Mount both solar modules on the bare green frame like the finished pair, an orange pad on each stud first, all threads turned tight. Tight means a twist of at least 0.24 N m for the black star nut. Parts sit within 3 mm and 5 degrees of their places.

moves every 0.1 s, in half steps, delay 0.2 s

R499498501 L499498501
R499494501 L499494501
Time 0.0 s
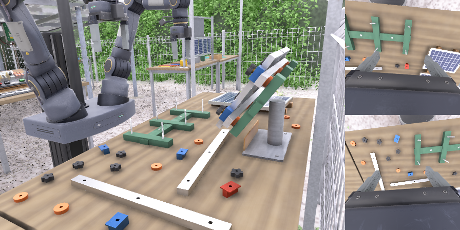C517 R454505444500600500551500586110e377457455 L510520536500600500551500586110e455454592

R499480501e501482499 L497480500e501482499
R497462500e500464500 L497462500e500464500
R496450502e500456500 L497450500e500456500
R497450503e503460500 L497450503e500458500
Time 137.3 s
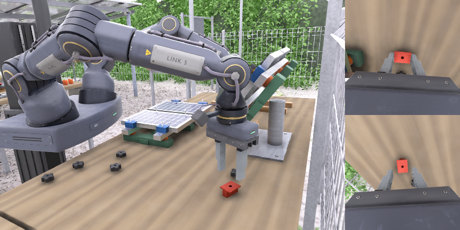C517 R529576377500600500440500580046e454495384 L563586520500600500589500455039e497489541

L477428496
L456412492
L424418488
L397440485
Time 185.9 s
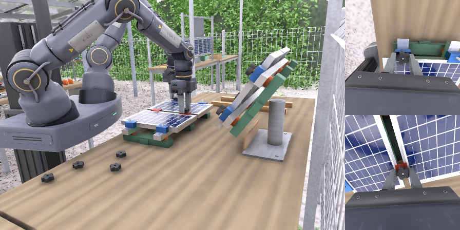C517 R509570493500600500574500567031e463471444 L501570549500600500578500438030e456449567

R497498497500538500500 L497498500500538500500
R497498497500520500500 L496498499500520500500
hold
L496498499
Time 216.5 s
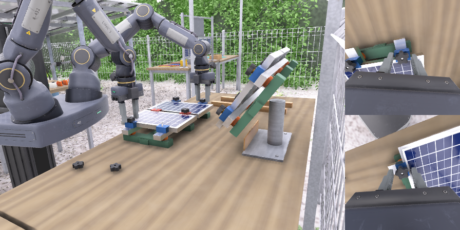C517 R457570472501600501561499579044e421448443 L531570531500600499577499436043e469473562

R496498499500390500500e516518455 L497498500499390501500
R497500500500390500500 L500498500499388501500
R497500500500390500500 L499498501500390500500
R499500499499390499500 L497498500501392501500e499496477
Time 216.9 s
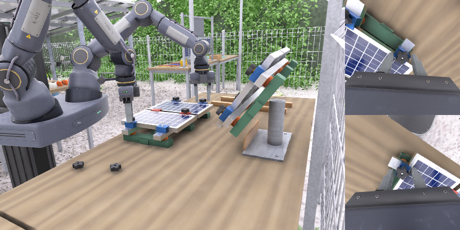C517 R457570472500600500482500598044e424450434 L531570531500600499599500515043e468470556

R497498497499392499500 L496498499500392500500
R497498500500392500500 L497500500500392500500
R496500499500390500500 L497498500499390501500
R497500497500390500500 L496498499499388501500
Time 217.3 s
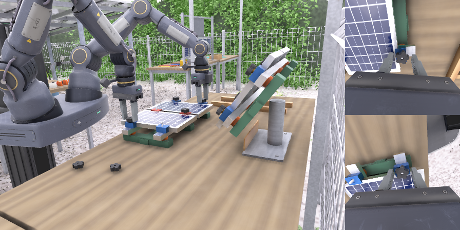C517 R457570472501600500421501561044e426454427 L531570531500600500564500577043e468468551

R499498499500388500500 L497498500500388500500
R499498499499390499500e512530465 L496498499500390500500
R499500499499390499500 L496498499500390500500
R499500499500392500500 L496498499500392500500
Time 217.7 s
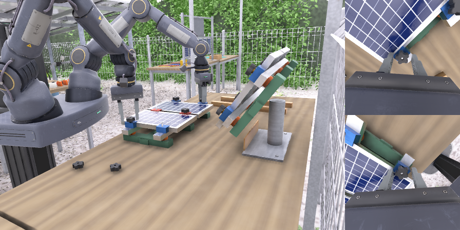C517 R456570472500600500402500481044e428459420 L531570531500600500485500599043e467467545

R499500499500392500500 L497498500500392500500
R499498499500388500500 L499498499500388500500
R500498500500388500500 L499498499500390500500
R500500500500390500500 L497500500500390500500
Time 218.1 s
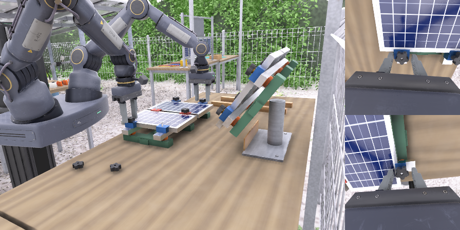C517 R457570472500600500457500410044e431465414 L531570531500600500411500546043e466466537

R499500501500390500500 L497500500500388500500
R497500500499414499460e507526480 L499498499499414499460
R497498500501460499460 L499498499500462500460
R497498500500490500460 L497498500500490500460
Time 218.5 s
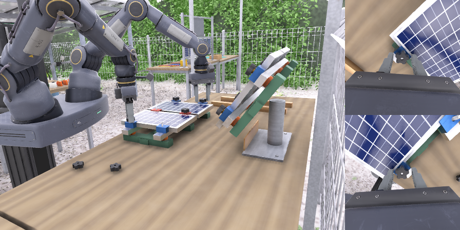C517 R457570472500600500536500407044e433471409 L531570531500600500405500467043e466467529

R500498500500500500460
R500500500 L497498500500500500469
hold
R500500500500528500500 L497498500500528500500
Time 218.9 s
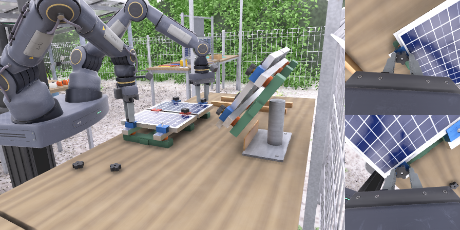C517 R457570472500600500545500411031e433473407 L531570531500600500409500458030e465467528

R499500499500574500500 L496498502500574500500
R497500500500608500500 L496498502500606500500
R497500500500616500500 L497498503500616500500
R499500499500620500500 L499498501500618500500
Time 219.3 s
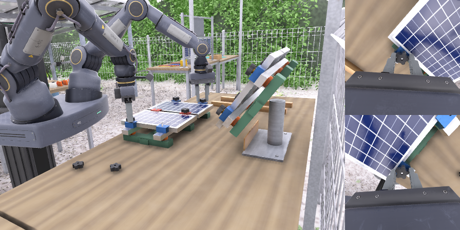C517 R457570472500600500521500402031e432471409 L531570531500600500401500483030e466467530

R499500499500618500500e493476523 L499498501500616500500
R499500499500620500500 L499498501500618500500
R499500499500616500500 L499498501501616499500
R499500499500618500500 L500498500501620499500
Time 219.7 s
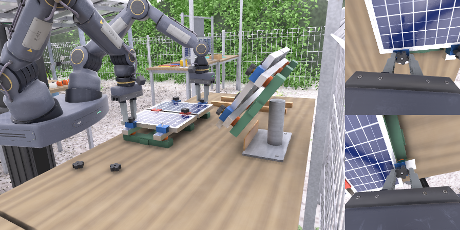C517 R456570472500600500430500429031e430464415 L531570531500600500432500573030e466467539

R499500499500616500500 L500498500500616500500
R499500499500618500500e493480529 L500498500500616500500
R499500499500618500500 L500498500500618500500
R499500499500618500500 L500498497499618499500
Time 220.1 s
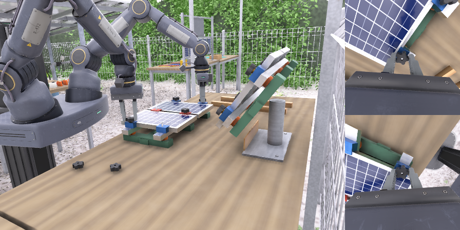C517 R457570472500600500400500510031e428458421 L531570532500600500514500599030e467467546

R497500500500620500500 L500498497499618499500
R497500500500618500500 L500498497499616499500
R496500499500618500500 L500498497499618499500
R496500499501618501500 L498498496500618497500
